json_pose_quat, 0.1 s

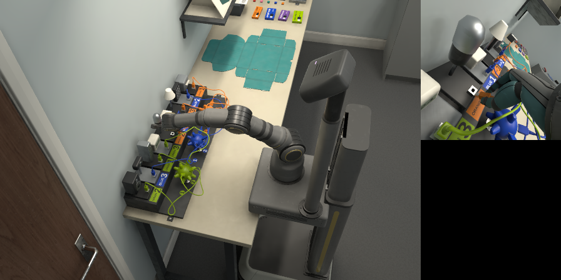R 549 -74 113, 8 0 -100, -1 -100 0, 2, tips 14 29 104, 13 50 105, 6 38 54. Base. Camera -10 1020 1491, 23 -60 -77, -96 -28 -7
{"arm": {"position": [0.549, -0.074, 0.113], "rotation": [0.000, 0.999, -0.003, 0.042], "gripper": 0.002, "thumb": [0.014, 0.029, 0.104], "index": [0.013, 0.050, 0.105], "middle": [0.006, 0.038, 0.054]}, "base": [0.000, 0.000, 0.000]}

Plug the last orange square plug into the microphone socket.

{"arm": {"position": [0.553, -0.073, 0.116], "gripper": 0.000, "thumb": [0.014, 0.034, 0.103], "index": [0.014, 0.044, 0.103]}}
